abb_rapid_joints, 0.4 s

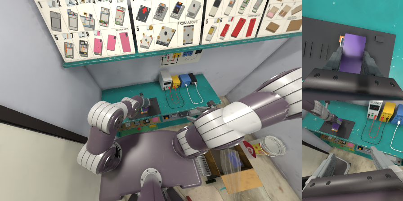R joints 77 5 34 132 63 47 9, 238 -322 326, 58 36 -73, 55 -84 3, 94. L joints -31 49 76 24 123 -18 89, 495 -10 56, 42 4 -90, 8 -100 -1, 55. Torso joints 868. Base. Camera 9 -11 928, 51 -7 -85, -13 -99 0
T_ROB_R: MoveAbsJ [77.3,4.6,33.9,132.3,62.7,46.6,9.4], vmax, fine, tool0;
T_ROB_R: g_MoveTo 94.0;
T_ROB_L: MoveAbsJ [-31.2,49.1,76.4,23.9,122.8,-17.5,88.8], vmax, fine, tool0;
T_ROB_L: g_MoveTo 55.0;
Set_torso [867.8];
Set_base [0.0,0.0,0.0];

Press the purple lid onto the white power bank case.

T_ROB_R: MoveAbsJ [77.3,4.5,34.0,132.4,62.8,46.6,9.4], vmax, fine, tool0;
T_ROB_L: MoveAbsJ [-30.3,47.8,79.2,23.1,121.2,-16.8,89.7], vmax, fine, tool0;
T_ROB_L: g_MoveTo 45.2;
Set_base [-0.1,0.0,0.0];
